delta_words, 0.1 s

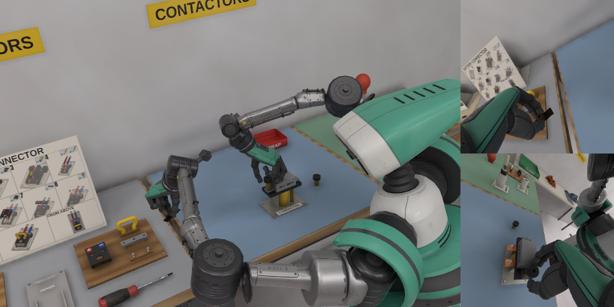R 46 774 1137, -1 100 -1, 100 1 0, 33, tips 15 23 125, 23 71 125, 6 71 125, -10 40 66, -21 39 60. L -240 774 1007, 0 100 0, 77 0 -64, 8, tips 15 -35 124, 23 -59 125, 6 -57 125, -10 -43 56, -22 -42 51. Base. Camera 896, -5 51 86, 100 9 0

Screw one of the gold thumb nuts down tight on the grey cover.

R away 2 tipaway 1 ccw 30t500500500i500500500m500500500r500500499l500500500 L away 1 close 8t501488496i500507497m500506497r500500500l500500500 B500500500
